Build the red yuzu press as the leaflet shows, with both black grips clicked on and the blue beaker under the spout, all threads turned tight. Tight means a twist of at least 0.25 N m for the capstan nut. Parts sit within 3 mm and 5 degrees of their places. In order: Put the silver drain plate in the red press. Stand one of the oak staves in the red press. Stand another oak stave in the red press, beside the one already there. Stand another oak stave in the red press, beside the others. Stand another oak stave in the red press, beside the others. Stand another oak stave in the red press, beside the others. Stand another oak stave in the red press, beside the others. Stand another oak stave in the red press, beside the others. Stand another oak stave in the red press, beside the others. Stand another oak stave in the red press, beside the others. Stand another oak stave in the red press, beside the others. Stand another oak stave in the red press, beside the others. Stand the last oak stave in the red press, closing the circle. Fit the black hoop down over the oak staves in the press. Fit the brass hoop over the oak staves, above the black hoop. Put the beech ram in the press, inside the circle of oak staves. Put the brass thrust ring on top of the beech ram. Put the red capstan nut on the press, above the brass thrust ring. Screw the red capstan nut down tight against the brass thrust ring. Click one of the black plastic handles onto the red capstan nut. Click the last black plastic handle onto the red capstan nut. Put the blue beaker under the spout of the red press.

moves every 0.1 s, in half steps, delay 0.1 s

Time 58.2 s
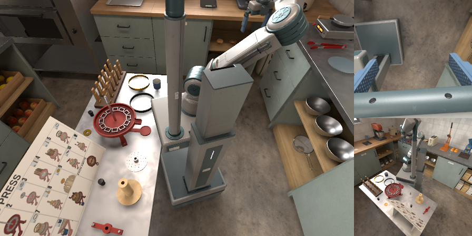C553 R600613486500600500596500527110e589568399

R470510489500496497460
R440520479499490494460
R416526471499486492460e478488464
R408530467499484492476e479492465
R404532466498484490500e478492470
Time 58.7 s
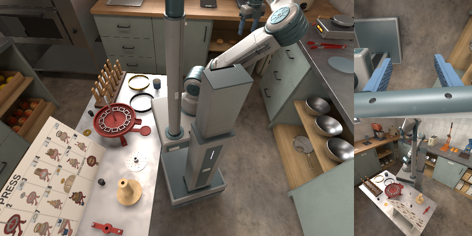C553 R591616483503600500595497532065e586566394

R401532466498484490500e479490478
R401532466496484492500e481490485
R404532466498484493500e483490492
R404532466496484492500e484488500
R402532465496486492500e484486510
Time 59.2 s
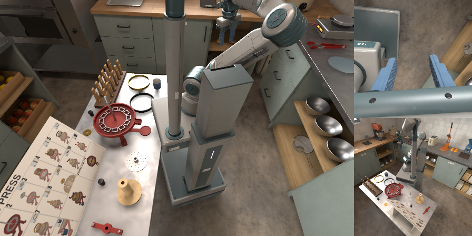C553 R563625473514599500587488547050e580563388

R401532466495486493500e481482518
R404532466495484493500e476478527
R404532466496484492500e472474534
R403532468496484492500e463468542
R403532468495484493500e453466549
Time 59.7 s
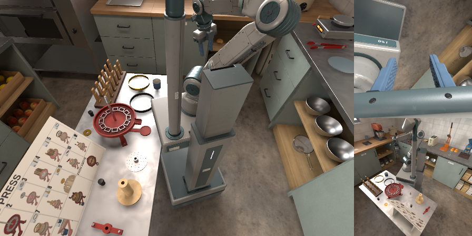C553 R538634463523597499579482559050e574557394

R403532468493486492500e440464552
R402530465493486492500e429464553
R402530462493484492500e420464551
R407532456493484492500
R412534450493484492500
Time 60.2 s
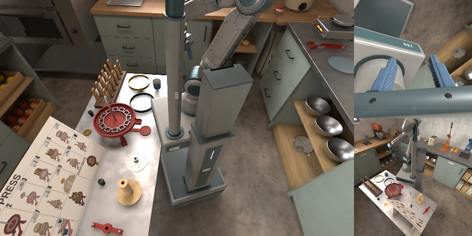C553 R512643454532595498568479570050e556548407

R416532442492484494500
R421532436492484494500
R426532430491486492500
R432532422491486492500
R437532416491486492500
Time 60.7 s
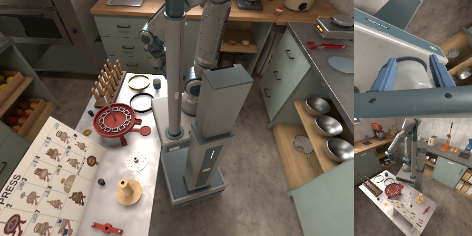C553 R491652437540591497555478581050e531542414

R444532411491486492500
R448532409491486492500
R451530409491486492500
R449530407491486492500
R449532407491486492500
